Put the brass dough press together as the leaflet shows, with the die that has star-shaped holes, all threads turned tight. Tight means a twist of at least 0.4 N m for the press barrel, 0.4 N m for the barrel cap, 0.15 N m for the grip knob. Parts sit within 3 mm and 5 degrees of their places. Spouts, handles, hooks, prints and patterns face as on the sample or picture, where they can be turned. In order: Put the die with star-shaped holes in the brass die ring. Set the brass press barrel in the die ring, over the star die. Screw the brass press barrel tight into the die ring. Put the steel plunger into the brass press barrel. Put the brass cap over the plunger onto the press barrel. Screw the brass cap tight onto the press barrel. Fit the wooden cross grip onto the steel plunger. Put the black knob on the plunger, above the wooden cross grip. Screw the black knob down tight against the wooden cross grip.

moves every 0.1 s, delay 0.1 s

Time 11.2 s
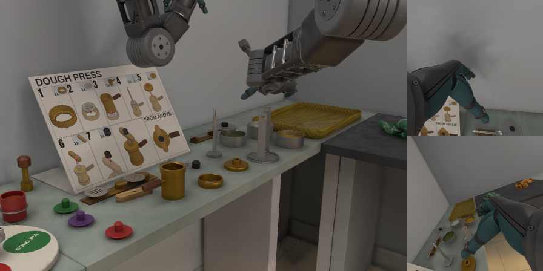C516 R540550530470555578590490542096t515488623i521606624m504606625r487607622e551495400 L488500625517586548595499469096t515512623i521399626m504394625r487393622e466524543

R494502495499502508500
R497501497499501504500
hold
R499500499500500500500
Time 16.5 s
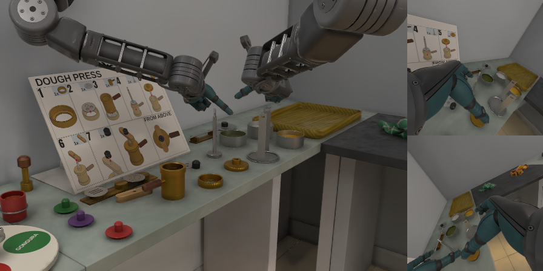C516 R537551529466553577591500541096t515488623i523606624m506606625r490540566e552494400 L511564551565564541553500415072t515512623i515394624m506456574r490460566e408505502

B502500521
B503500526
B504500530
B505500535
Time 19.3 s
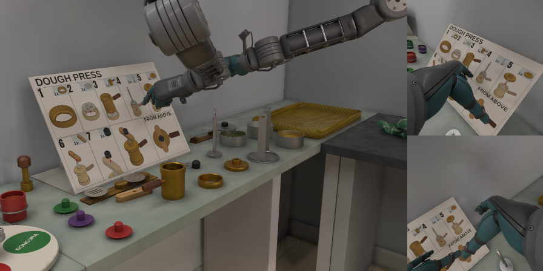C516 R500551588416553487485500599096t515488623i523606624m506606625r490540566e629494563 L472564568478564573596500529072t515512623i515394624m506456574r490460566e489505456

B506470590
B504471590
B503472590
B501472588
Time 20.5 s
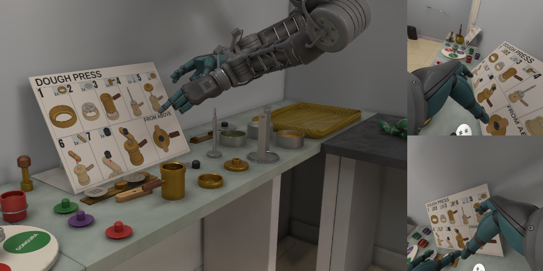C516 R489551585448553433421500561096t515488623i523606624m506606625r490540566e595494659 L482564551433564538550500587072t515512623i515394624m506456574r490460566e574505484

B493487566
B493489562
B494491559
B494492555
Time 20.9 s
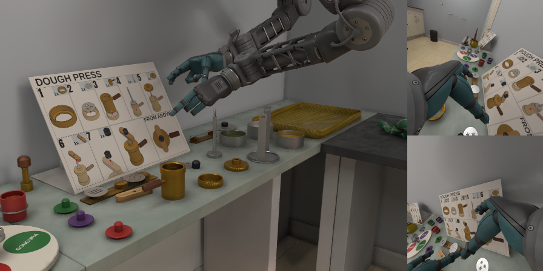C516 R488551580460553426412500548096t515488623i523606624m506606625r490540566e583494669 L487564546428564527535500594072t515512623i515394624m506456574r490460566e587505493

B494493552
B495494547
B496495543
B496497539
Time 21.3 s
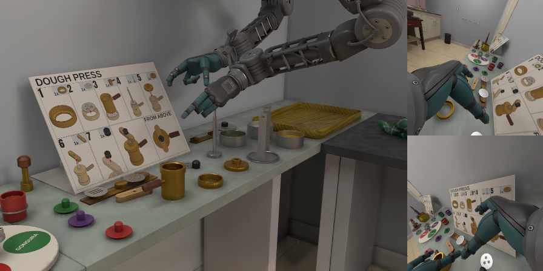C516 R489551574472553420406500533096t515488623i523606624m506606625r490540566e566494678 L493564540425564515520500598072t515512623i515394624m506456574r490460566e601505505

B497497534
B498497529
B498498525
B498499521
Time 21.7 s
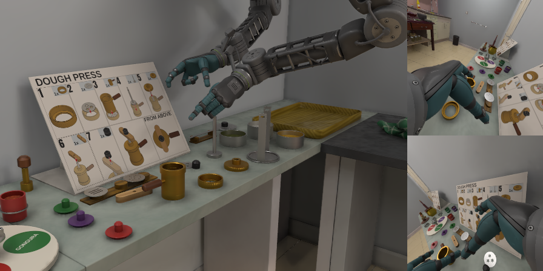C516 R489551570479553418403500525096t515488623i523606624m506606625r490540566e559494680 L496564537424564509512500599072t515512623i515394624m506456574r490460566e606505510

B498499516
B499499511
B499500506
hold
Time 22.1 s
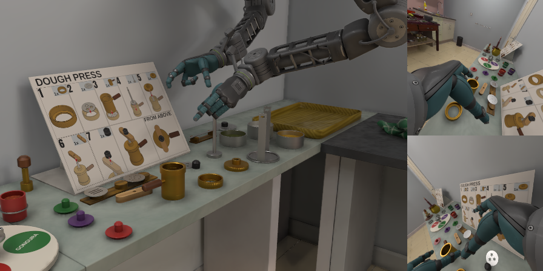C516 R489551568482553417402500521096t515488623i523606624m506606625r490540566e553494681 L498564535423564505507500600072t515512623i515394624m506456574r490460566e610505514

hold
hold
hold
hold
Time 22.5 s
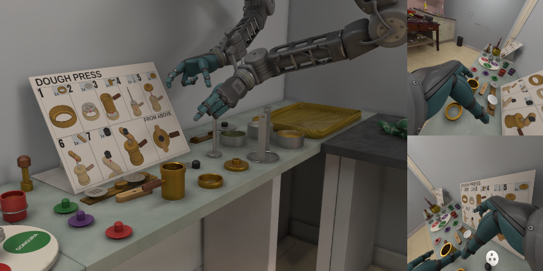C516 R489551568482553417402500521096t515488623i523606624m506606625r490540566e553494681 L498564535423564505507500600072t515512623i515394624m506456574r490460566e610505514

hold
hold
R501501502 L499500500497510501500t500490502i500510502e499503477
R503502503 L499499500493521501500t500488502i500511502
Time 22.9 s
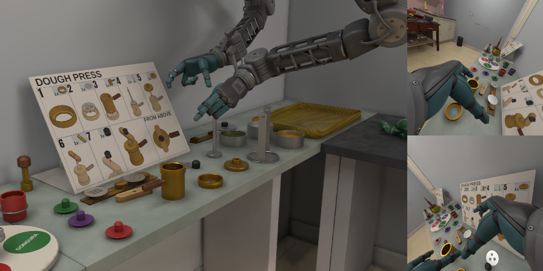C516 R490551568482553417402500521096t515488623i523606624m506606625r490540566e553494681 L498564535424564508512502599068t515510624i515398625m506456574r490460566e610505511

R506503504499501500500 L498499500488530502500t500487501i500513500
R507504506499502500500 L496499503486535503500t500491497i500511493
R508505510499502500500 L495500506485537504500t500491492i500511488
R510507511499502500500 L494500506484537504500t500489485i501510484e484498443
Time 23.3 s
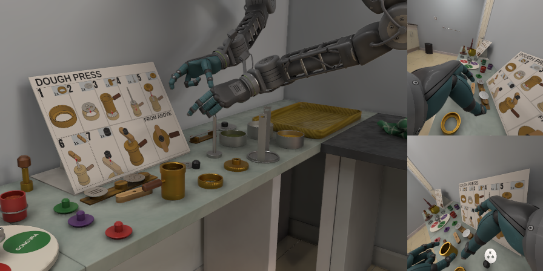C516 R492553571481552417403500523096t515488623i523606624m506606625r490540566e554492682 L497563537430565530555521581042t515494622i515416619m506456574r490460566e609505489

R512508513499503500500 L494500508483537505500t501488491i500504499
R513508514498503500500 L493501509483536506500t500486497i501511498m500500497r500500497
R514509515498503501500 L494503510483536506500t500499494i500501495m501500500r501500500
R514510517499503501500 L493504511482536506500t500495497i501507496m500500499r500500499
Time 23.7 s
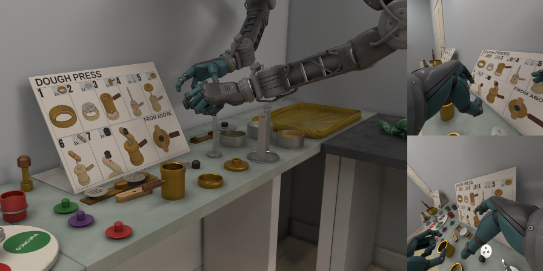C516 R497556576478550417403500526096t515488623i523606624m506606625r490540566e554489684 L495564541443569544581539543023t516480613i516426613m506456573r490460565e602504474

R515509516499503500500 L493505512481535507500t501486495i502513496m500500497r500499498
R515509515498503500500 L493506514482535507500t500504498i500496498m500500501r500500501e469502475
R514509515498503500500 L493508514483533506500m500500502e468504480
R512508514499503501500e495498504 L492508513483531506500e465504483
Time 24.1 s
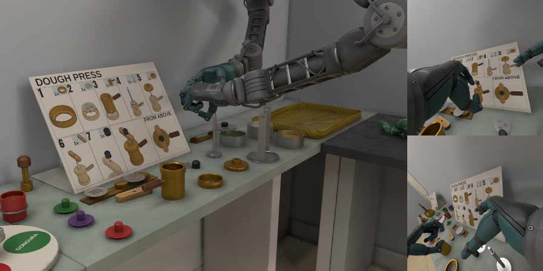C516 R503559583474548417405500530096t515488623i523606624m506606625r490540566e553487687 L493567547460578549584552487020t516477608i517428608m506457573r490460565e591504461

R511507512499503501500e492499504 L492508513485527506500e454502478
R509506510e490501504 L493507512488522505500
R507505509499502500500e493500503 L494509509489519504500
R508505509 L495510509489519503500
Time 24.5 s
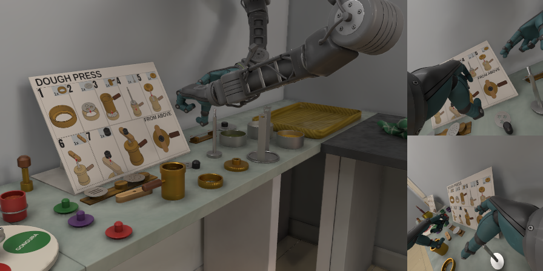C516 R507562587470547417406500533096t515488623i523606624m506606625r490540566e550486688 L491571552471585544569551448030t516484607i516422607m506456574r490460566e572505452

R508505509499502500500 L495511510489519503500
R508505508 L493513510489519503500
R508505508499502500500 L495514510489519502500
R508505509 L495516511488520502500
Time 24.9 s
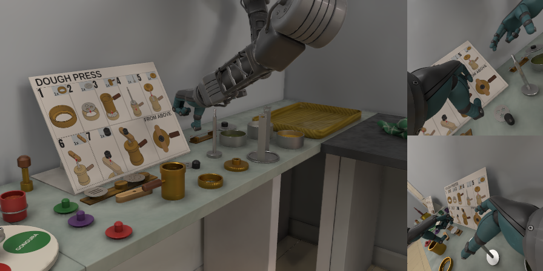C516 R510564591468546417407500536096t515488623i523606624m506606625r490540566e550485689 L490577556479591536546542422030t516484607i516422607m506456574r490460566e538499446

R507505509499502500500 L494521512486523501500
R507505508 L494525513485525500500
R507505508499502501500 L494530512483526498500
R507504507 L496535511482527496500
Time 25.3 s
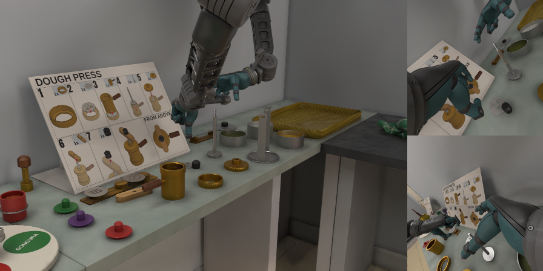C516 R513566595465544417408500539096t515488623i523606624m506606625r490540566e550485689 L489588560488597522516523404030t516484607i516422607m506456574r490460566e505489458

R506503507 L496536510482525495500
R505503506500501500500 L497531508485520494500
R504503504 L499523506488514495500
R503502501 L500513502493508497500
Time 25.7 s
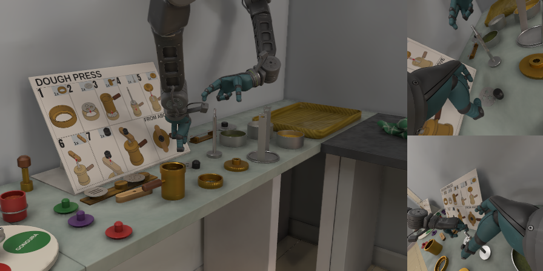C516 R515567597464544418408500540096t515488623i523606624m506606625r490540566e551485689 L487601562498600504489504401030t516484607i516422607m506456574r490460566e488482479

L500504501
hold
hold
hold
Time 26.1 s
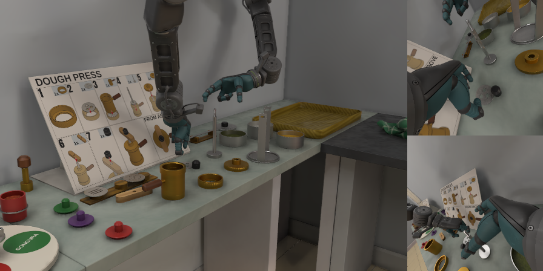C516 R515568597464544418408500540096t515488623i523606624m506606625r490540566e551485689 L487603562500600500485500401030t516484607i516422607m506456574r490460566e485481487

hold
L500500501
R499500500
hold
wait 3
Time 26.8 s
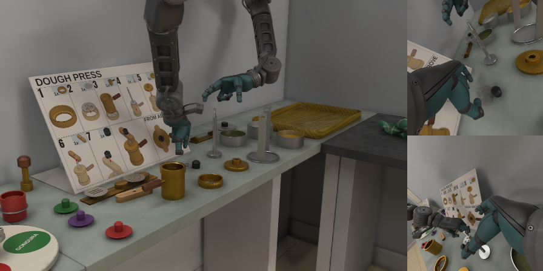C516 R515568597464544418408500540096t515488623i523606624m506606625r490540566e551485689 L487603562500600500485500401030t516484607i516422607m506456574r490460566e485481487

Le502502497
hold
Le503504494
hold
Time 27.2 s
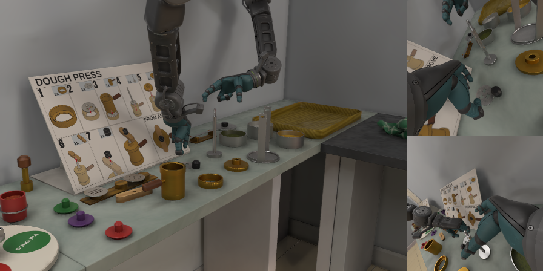C516 R515568597464544418408500540096t515488623i523606624m506606625r490540566e551485689 L487603562500600500485500401030t516484607i516422607m506456574r490460566e485482486

Le505506493
Le507507491
L500501499e509509489
Le510510488
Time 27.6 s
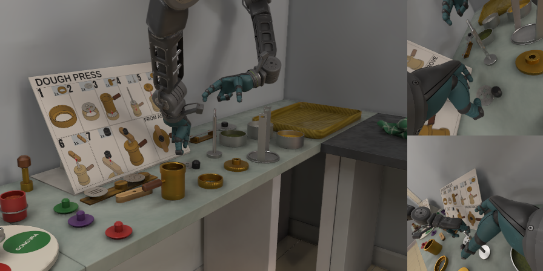C516 R515568597464544418408500540096t515488623i523606624m506606625r490540566e551485689 L487603562500600500485500401030t516484607i516422607m506456574r490460566e488485483

L500500499e513513486
Le517517484
L501500499e522521483
L501501499499500500500e526523483
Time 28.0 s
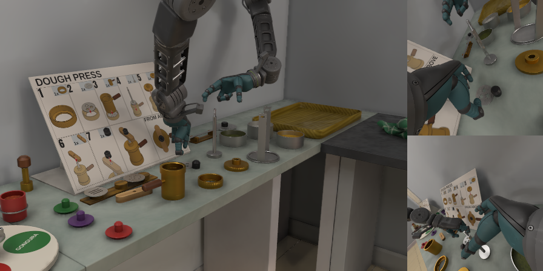C516 R515568597464544418408500540096t515488623i523606624m506606625r490540566e551485689 L487602562500600500484500401030t516484607i516422607m506456574r490460566e492489478

Le529525485
L500501499e530525488
Le532524491
L501500499500500499500e533524495
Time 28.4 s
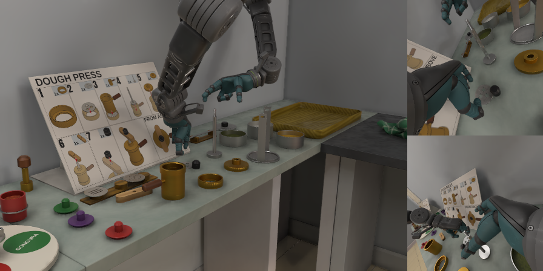C516 R515568597464544418408500540096t515488623i523606624m506606625r490540566e551485689 L487603562500600500484500401030t516484607i516422607m506456574r490460566e507502471

Le533524498
L501501499e533523501
Le533522504
L501501499e534520507
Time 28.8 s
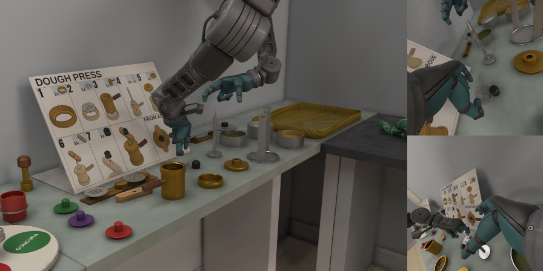C516 R515568597464544418408500540096t515488623i523606624m506606625r490540566e551485689 L487602562500600500485500401030t516484607i516422607m506456574r490460566e517509471

L501501500e534520510
L502501500e533518513
Le523513511
hold
